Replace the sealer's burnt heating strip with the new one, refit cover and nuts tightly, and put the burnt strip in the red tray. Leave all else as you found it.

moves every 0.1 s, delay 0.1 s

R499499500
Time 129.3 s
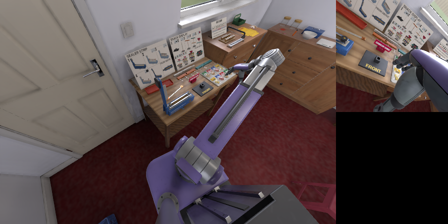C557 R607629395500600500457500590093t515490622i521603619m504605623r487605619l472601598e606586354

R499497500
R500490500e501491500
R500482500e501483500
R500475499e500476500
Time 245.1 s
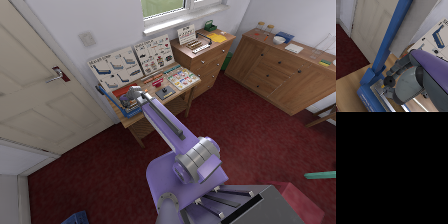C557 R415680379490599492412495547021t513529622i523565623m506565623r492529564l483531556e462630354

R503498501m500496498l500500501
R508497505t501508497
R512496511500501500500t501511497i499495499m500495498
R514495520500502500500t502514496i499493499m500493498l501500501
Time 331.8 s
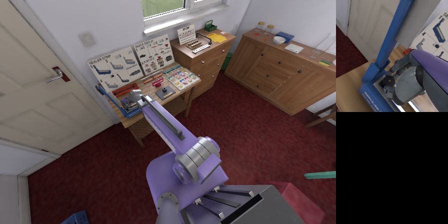C557 R415687379489599493419495559019t513529621i524564622m506563621r492528568l483530558e461635350

R500499499500545500500
R499499499501545500500t504511497
R499499499501544500500t504509497m500500499r499501498
R499498500502538500500t502505499i499497500m500500499r500500499
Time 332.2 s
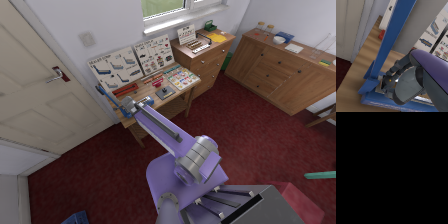C557 R415686379487599501476496597020t513529621i524564623m506564621r492528565l483531557e449634335

R499498500501529499500t501500500i500501500m500499500r500500501
R499498501501514499500t501500500m500500501
R500499501501496500500t501500500i500501500
R501500501500479500500t501500500i500501500m500501500
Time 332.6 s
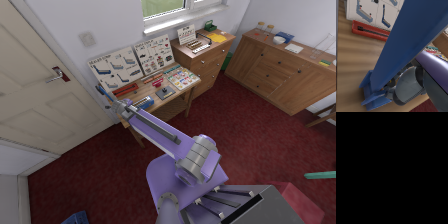C557 R415686379489599506507494600023t512527622i524565623m506565622r492528566l483531557e443634333

R501500500499465500500t501500500i500502500m500502500r500500499
R501500500499457500500t501496500i500506500m500506500r500499500
R502499501500453500500t501496500i500506500m500507500r499501505l499501504
R502498502500453501500t502497500r499501506l500500508
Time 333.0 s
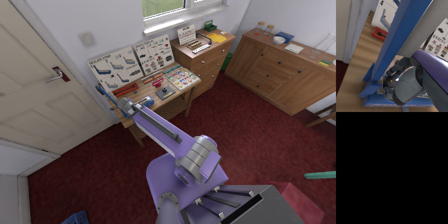C557 R415687379489599499458496591028t513525622i524569623m506569622r492528566l483531557e456634340

R501498502500453502500m501502501l500499508
R500498502500453502500t501505500i500494500m501497501r500502508l500501510
R500498502500455502500
R500498501499463502500t500505500m500495500
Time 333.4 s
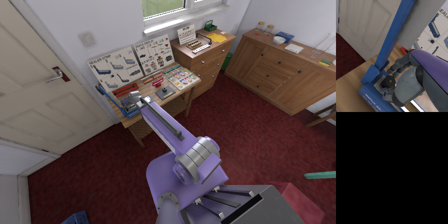C557 R415687379491599494416495554032t515524622i524571623m506572623r492530574l482531565e461634351

R501498500499476501500t500501500i500497500m500497500
R501498500499492500500t500507498i499494499m500497499r500500499l500500501
R501499500499507500500t500516495i499491498m500494498r500499496l501499497
R501499500500521500500t501516495i499491498
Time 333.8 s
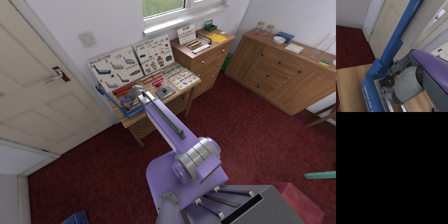C557 R415686379493599490402495521024t516526622i524564623m506567623r492531578l482532570e461635361

R501499499500534500500t500513496i499494499m500497499r500499496l502499496
R501499499500542500500t501514496i498493499r500499496l502500496
R501499499500544500500t502515495m499497498r500499496l502500496
R501499499501545500500t503516496i499491498m499495499r500499496l501499496
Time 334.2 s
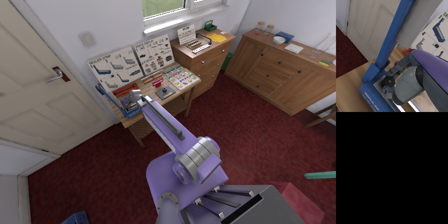C557 R415686379489599494424496565020t514528622i524562623m506565622r492530573l483531565e460634346

R500499499501545500500t504513496i499492498m500496499r500499496l500499496
R500499499501544500500t504512497i499493498r500499496l500499496
R500499500501544500500t504509498i499494499m500498500r500499496
R500499500501538499500t502505499i499497500m500499500r500500499l501500500
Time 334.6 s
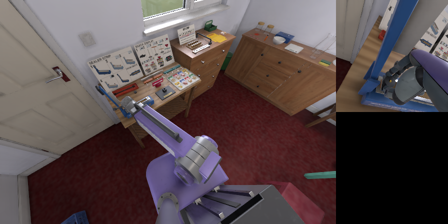C557 R415686379487599500469496595020t514529622i524562623m506565622r492529569l483530560e453634337

R500499500501528499500t500501500i500499500m499500500r500501502l500500502
Rt499500500i500501500
R501499500501497499500t500500499m500501499
R501499501500480499500t501499499i500502500
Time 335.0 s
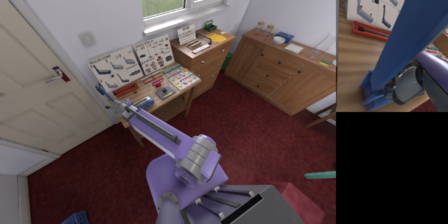C557 R415686379488599506507495600022t513527622i524562623m506566622r492529570l483530560e443634333

R502500501499464500500i500502500m500502500
R502500501499456500500t500495500i500505500m500505500r500500501l500500501
R502499501500453501500t500494500i500508500m500506501r500501503l500500503
R501498501500453501500m500504501r499501503l499502505
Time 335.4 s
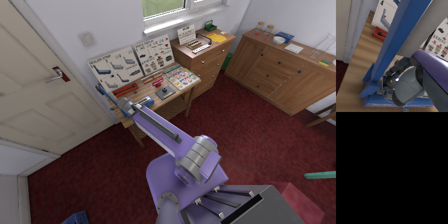C557 R415687379488599500466496594026t514525621i524565623m506568622r492529571l483530561e453634337

R501498502500453501500t501499501r499501503l499502505
R501498502500453502500t501506501i500494500m500497501r499501505l499502507
R501498502500455502500i500494500m501495500r500501504
R500498501499463502500t500506500m501495500l500501504
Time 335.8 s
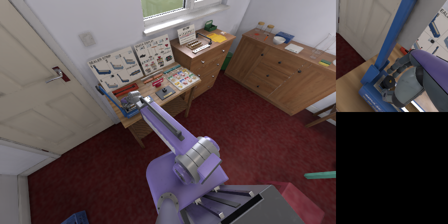C557 R415687379491599493416496554034t515522622i524571623m506571623r491530575l482531567e461634351

R500498500499476501500t500503499i499497499m500498499
R501498500499487501500t501511497i499494499m500495499r500500498l501500499
Rt502519494i498490498m499492497r500499496l501499496
Rt502525490i498487497m499489496l502499496
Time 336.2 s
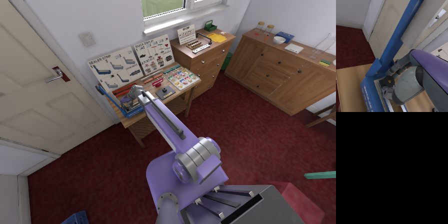C557 R415686379493599490402495520024t515527622i524565623m506566622r492531578l482532570e461635362

Rt502523491m499492496r500499496l502499496
Rt502520493m500494498r500499496l502500496
R500499500500501500500t501516495i499491498m500496499r500499496l501499496
R500499500500508500500t501513496i499492499m501498500r500499496l501499496
